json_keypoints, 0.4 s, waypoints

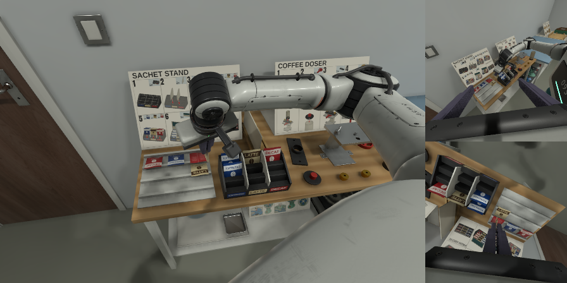R 474 -233 168, 38 -17 -91, 15 98 -12, 3. L 332 82 462, 34 -78 -53, -90 -43 7, 128. Base. Camera 139 -44 570, 60 -39 -70, -54 -84 0
{"right": {"points": [428.4, -213.2, 277.7, 472.1, -244.9, 169.9, 475.6, -222.1, 167.1]}, "left": {"points": [292.1, 175.7, 526.3, 266.0, 50.3, 467.4, 398.9, 114.6, 457.5]}, "base": [0.0, 0.0, 0.000]}

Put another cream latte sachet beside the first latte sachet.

{"right": {"points": [427.9, -275.4, 307.8, 437.6, -294.3, 188.9, 457.5, -277.2, 190.7]}, "left": {"points": [292.2, 175.7, 526.5, 266.1, 50.4, 467.4, 399.0, 114.7, 457.5]}}
